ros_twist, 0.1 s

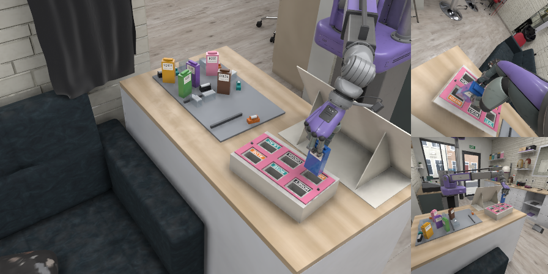R 682 430 1072, -11 -11 -99, 99 10 -12, 21, tips 16 27 122, 24 63 123, 6 63 123, -8 28 65, -17 30 56. Base. Camera 1453 959 1869, -44 -61 -65, -82 58 1

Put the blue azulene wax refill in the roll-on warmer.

twist: {linear: {x: 0.004, y: 0.018, z: -0.045}, angular: {x: 0.00, y: 0.00, z: 0.00}}
gripper: {position: 0.006}
thumb: {thumb_x: 0.000, thumb_y: 0.000, thumb_z: 0.000}
index: {index_x: 0.000, index_y: 0.000, index_z: 0.000}
middle: {middle_x: 0.000, middle_y: 0.000, middle_z: 0.000}
ring: {ring_x: 0.000, ring_y: 0.000, ring_z: 0.000}
little: {little_x: 0.000, little_y: 0.000, little_z: 0.000}
cmd_vel: {linear: {x: 0.000, y: 0.000}, angular: {z: 0.00}}
